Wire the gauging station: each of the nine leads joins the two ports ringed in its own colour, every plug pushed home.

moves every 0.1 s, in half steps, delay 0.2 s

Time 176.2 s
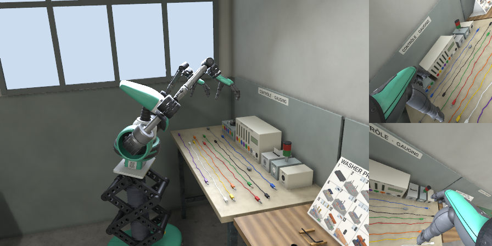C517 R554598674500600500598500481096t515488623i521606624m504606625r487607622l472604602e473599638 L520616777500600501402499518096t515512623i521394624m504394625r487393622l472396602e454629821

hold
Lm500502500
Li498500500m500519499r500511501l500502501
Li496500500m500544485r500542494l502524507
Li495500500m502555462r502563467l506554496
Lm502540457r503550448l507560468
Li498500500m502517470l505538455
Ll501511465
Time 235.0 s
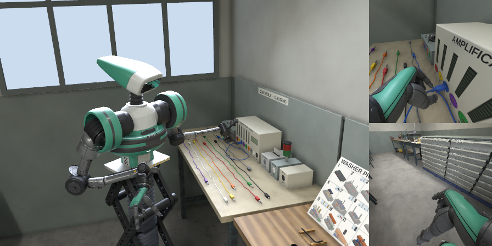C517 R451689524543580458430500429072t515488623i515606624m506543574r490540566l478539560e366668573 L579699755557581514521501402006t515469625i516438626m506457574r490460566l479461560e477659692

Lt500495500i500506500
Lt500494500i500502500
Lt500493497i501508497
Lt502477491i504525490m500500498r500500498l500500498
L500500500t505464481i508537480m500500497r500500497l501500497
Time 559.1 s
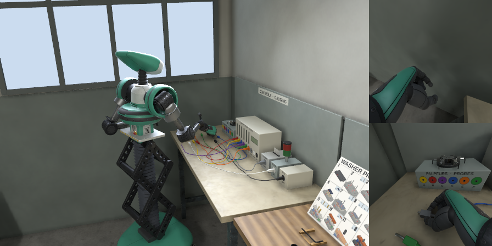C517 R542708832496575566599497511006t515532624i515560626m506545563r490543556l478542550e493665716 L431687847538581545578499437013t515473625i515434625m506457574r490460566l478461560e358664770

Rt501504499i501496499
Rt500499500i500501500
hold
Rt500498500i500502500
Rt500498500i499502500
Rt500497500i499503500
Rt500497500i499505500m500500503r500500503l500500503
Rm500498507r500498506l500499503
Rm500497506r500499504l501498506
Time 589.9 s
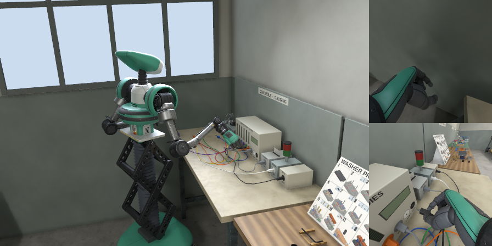C517 R583688698557581514524500403001t519535624i518558625m507545562r490543556l478541551e484669665 L431687846538581545577499437013t515473625i515434625m506457574r490460566l478461560e358664770

R538544499
R527534503
R515520505
R505508503
hold
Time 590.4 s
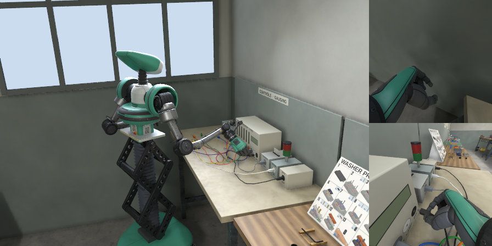C517 R592698696558581511519499402001t518535624i518558625m507545562r490543556l478541551e488669670 L431687846538581545577499437013t515473625i515434625m506457574r490460566l478461560e358664770

hold
R500500500
hold
R503500500500492500500e500496484
R503500500500486500500e498492476
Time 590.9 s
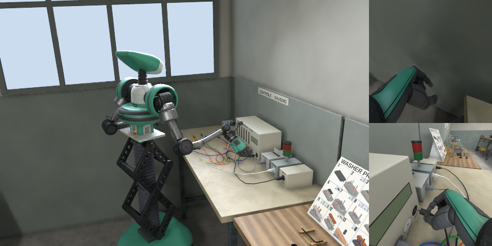C517 R592698696558581511519499402001t518535624i518558625m507545562r490543556l478541551e488669670 L431687846538581545578499437013t515473625i515434625m506457574r490460566l478461560e358664770

R504498499500488500500t500523490
R506498500
R508500501
R510500502
R510500502
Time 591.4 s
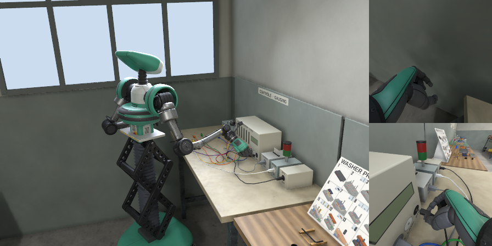C517 R593698697557581515526499404001t518536624i518558625m507545562r490543556l478541551e489668667 L431687846538581545578499437013t515473625i515434625m506457574r490460566l478461560e358664770

R508500503
hold
R504498502
hold
hold
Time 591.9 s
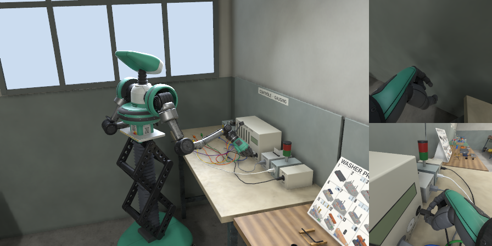C517 R595698697557581514526499403001t517536624i518558625m507545562r490543556l478541551e490668668 L431687846538581545577499437013t515473625i515434625m506457574r490460566l478461560e358664770

R501500502
hold
R507500505500504500500
R509500508499508498500
R508500506499508498500
R507500505
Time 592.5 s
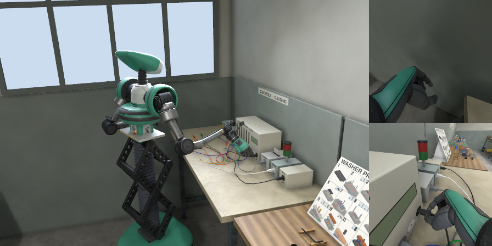C517 R595698697557581512523499403001t517536624i518558625m507545562r490543556l478541551e491668669 L431687846538581545577499437013t515473625i515434625m506457574r490460566l478461560e358664770

hold
hold
R510500505500502500500t502526489i504471485
R512500508499506498500t503529486i505468482
R511500509499506498500t504530486i506467482
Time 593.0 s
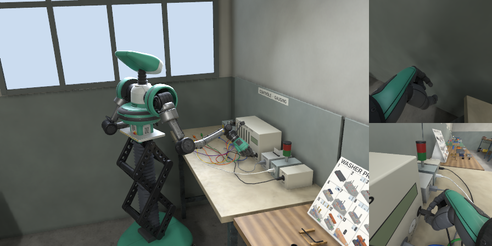C517 R595698697557581511521498402001t516536624i517558625m507545562r490543556l478541551e492668671 L431687846538581545577499437013t515473625i515434625m506457574r490460566l478461560e358664770

hold
hold
hold
R514500507502504499500t505533483i507465480
R516500510499508498500t506534482i508465479
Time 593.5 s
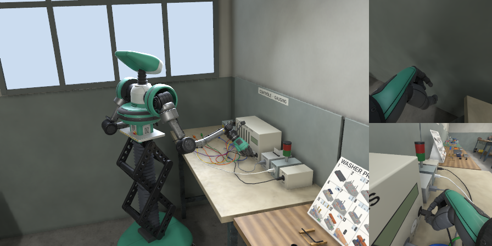C517 R596698698558581508518497402001t515536624i516558625m507545562r490543556l478541551e493668673 L431687846538581545577498437013t515473625i515434625m506457574r490460566l478461560e358664770

R516500510499506498500
Rt506533483
hold
hold
R512500508500504497500
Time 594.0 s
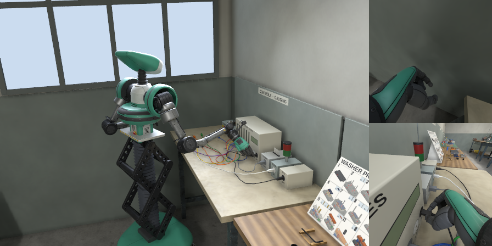C517 R597698698558581505513497401000t514537623i516559625m507545562r490543556l478541551e494668675 L431687846538581545577498437013t515473625i515434625m506457574r490460566l478461560e358664770

R515500511500508497500
R515500511
hold
hold
R515500505
R517500504
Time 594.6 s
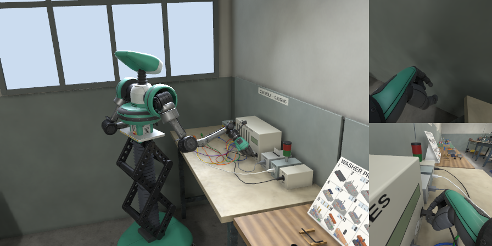C517 R597698698559581502509496400000t513538623i516559625m507545562r490543556l478541551e495668678 L431687846538580545577498437013t515473625i515434625m506457574r490460566l478461560e358664770

Rt509531484
hold
hold
R512500505t506517494i504480492
R508500503t500501500i500499500
R507500502t500499500i499501500
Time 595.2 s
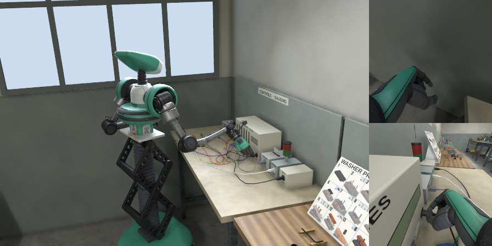C517 R597698698559581502509496400000t512538623i516559625m507545562r490543556l478541551e496668678 L430687846538580545577498437013t515473625i515434625m506457574r490460566l478461560e358664770

R504500499t501498500i499501500
R497502497t501498499i500501499
R492498497t501498500i500501500
R485490495t501493501i499505500m500499504r500500503l500500502
R476480497t502493501i499504500m500500505r500499504l500499503
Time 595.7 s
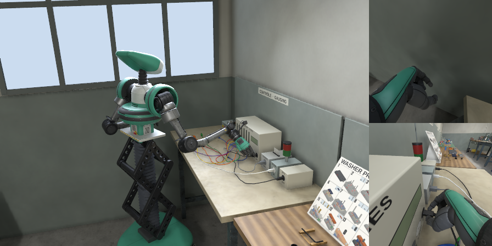C517 R598698698559580503510497401005t512534623i516562625m507545562r490543556l478541551e495668677 L431687847538581545578499437013t515473625i515434625m506457574r490460566l478461560e358664770

R462472501t503495501m500499508r500498507l501498506
R447466509m499500505e477506480
R434462515m499501503r500500503l500500503
R426460519m500500502r500500502l500500502
R429466522m500500502r500500502l500500502
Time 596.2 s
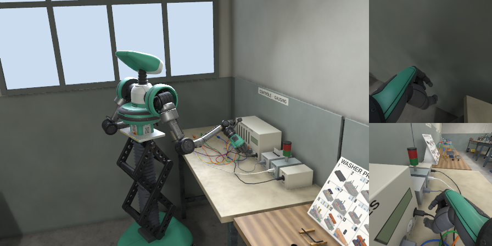C517 R586690699560580503510497401013t515528624i515567625m506545570r490541563l479540557e489669672 L431687846538581545578499437013t515473625i515434625m506457574r490460566l478461560e358664770

R437472522m500500502
R450478519m500500502r500500502e477510510
R462482514e474512519
R478492508e482510519
Rm500499501
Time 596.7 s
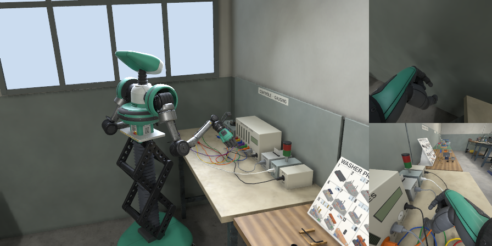C517 R572683704560580503510497401013t515527624i515567625m506544573r490541566l478540559e481672673 L431687846538581545578499437013t515473625i515434625m506457574r490460566l478461560e358664770

R500500500498500501500
hold
hold
B500500501
B500503508
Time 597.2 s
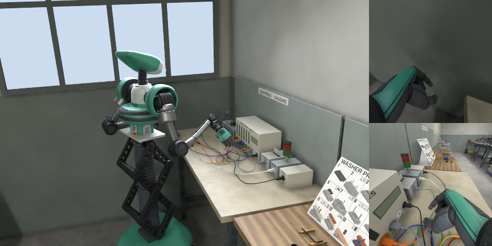C517 R571683704559581503510496401012t515527624i515567625m506543574r490541566l478540559e480673674 L431687846538581545578499437013t515473625i515434625m506457574r490460566l478461560e358664770

B499509521
B498516536
B497522550
B496527562
B496531570
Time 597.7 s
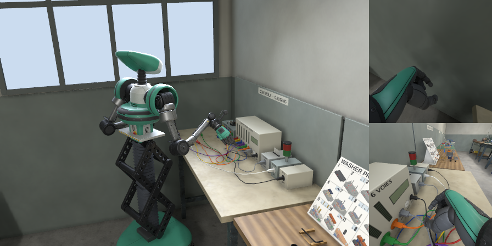C517 R569683722558581508519496402012t515528624i515567625m506543574r490541566l478540559e482673683 L417687850534581549583499444013t515473625i515434625m506457574r490460566l478461560e351664768

B495533575
B495533576
B495531573
B496528567
B496525558
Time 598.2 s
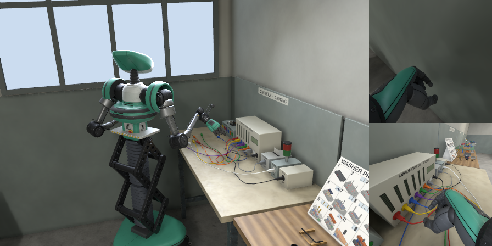C517 R554683771555581523544496410012t515528624i515567625m506543574r490541566l478540559e480673711 L373688855520581556595498468013t515473625i515434625m506457574r490460566l478461560e332664758

B497520546
B499514532
B500507516
B501504509
B503506516
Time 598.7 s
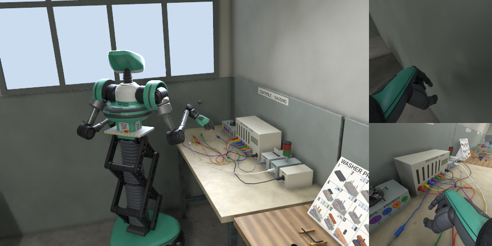C517 R540683796551581531556496418012t515528624i515567625m506543574r490541566l478540559e476673725 L349688852512581558598498482013t515473625i515434625m506457574r490460566l478461560e322664750

B505513532
B508520547
B509526559
B511529568
B511531574
